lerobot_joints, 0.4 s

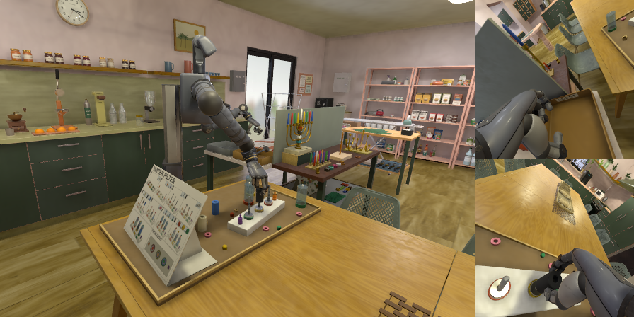R joints 26 86 -75 120 21 -73 134, 327 -487 908, 3 1 -100, 34 -94 1, 29, tips 15 24 124, 24 67 126, 6 68 125, -10 42 56, -22 42 51. L joints 4 32 11 117 51 -88 -21, 460 320 1018, 0 0 -100, -86 51 0, 28, tips 16 -17 107, 16 -77 108, 6 -44 74, -10 -41 66, -21 -39 59. Torso joints 839. Base. Camera 55 -1550 1361, 14 95 -27, 99 -14 3
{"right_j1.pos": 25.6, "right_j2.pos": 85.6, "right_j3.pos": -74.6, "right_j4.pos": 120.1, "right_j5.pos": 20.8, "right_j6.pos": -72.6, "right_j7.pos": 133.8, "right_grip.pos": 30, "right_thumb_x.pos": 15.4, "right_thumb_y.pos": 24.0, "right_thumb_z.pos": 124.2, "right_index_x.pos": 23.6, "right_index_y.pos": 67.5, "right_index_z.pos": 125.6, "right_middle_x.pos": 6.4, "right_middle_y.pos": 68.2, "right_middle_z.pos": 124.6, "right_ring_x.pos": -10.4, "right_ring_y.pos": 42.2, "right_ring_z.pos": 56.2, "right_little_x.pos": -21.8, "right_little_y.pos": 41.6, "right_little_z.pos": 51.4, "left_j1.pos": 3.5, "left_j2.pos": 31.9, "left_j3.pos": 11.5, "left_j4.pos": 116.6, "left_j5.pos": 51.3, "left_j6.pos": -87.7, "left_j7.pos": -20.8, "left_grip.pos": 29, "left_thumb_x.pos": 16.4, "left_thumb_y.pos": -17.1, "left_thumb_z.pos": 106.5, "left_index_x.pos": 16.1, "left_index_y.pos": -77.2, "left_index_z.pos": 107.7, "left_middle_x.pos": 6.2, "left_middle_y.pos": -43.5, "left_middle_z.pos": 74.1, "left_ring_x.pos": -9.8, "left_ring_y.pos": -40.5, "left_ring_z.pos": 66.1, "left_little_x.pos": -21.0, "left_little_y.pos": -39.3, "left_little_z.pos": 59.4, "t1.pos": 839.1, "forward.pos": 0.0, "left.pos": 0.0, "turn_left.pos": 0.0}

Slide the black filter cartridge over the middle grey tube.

{"right_j1.pos": 23.9, "right_j2.pos": 82.0, "right_j3.pos": -75.5, "right_j4.pos": 115.8, "right_j5.pos": 18.0, "right_j6.pos": -71.3, "right_j7.pos": 135.3, "right_grip.pos": 15, "right_thumb_x.pos": 15.4, "right_thumb_y.pos": 33.0, "right_thumb_z.pos": 122.2, "right_index_x.pos": 23.6, "right_index_y.pos": 62.5, "right_index_z.pos": 123.6, "right_middle_x.pos": 6.4, "right_middle_y.pos": 64.2, "right_middle_z.pos": 123.6, "right_ring_x.pos": -10.6, "right_ring_y.pos": 42.4, "right_ring_z.pos": 55.8, "right_little_x.pos": -21.1, "right_little_y.pos": 40.7, "right_little_z.pos": 52.2, "left_j1.pos": 3.6, "left_j2.pos": 31.9, "left_j3.pos": 11.4, "left_j4.pos": 116.6, "left_j5.pos": 51.3, "left_j6.pos": -87.7, "left_j7.pos": -20.9, "left_grip.pos": 29, "left_thumb_x.pos": 16.4, "left_thumb_y.pos": -16.7, "left_thumb_z.pos": 106.3, "left_index_x.pos": 15.9, "left_index_y.pos": -76.5, "left_index_z.pos": 107.4, "left_middle_x.pos": 6.3, "left_middle_y.pos": -43.5, "left_middle_z.pos": 73.6, "left_ring_x.pos": -9.8, "left_ring_y.pos": -40.6, "left_ring_z.pos": 65.6, "left_little_x.pos": -20.7, "left_little_y.pos": -39.3, "left_little_z.pos": 59.3, "t1.pos": 839.1, "forward.pos": 0.0, "left.pos": 0.0, "turn_left.pos": 0.0}
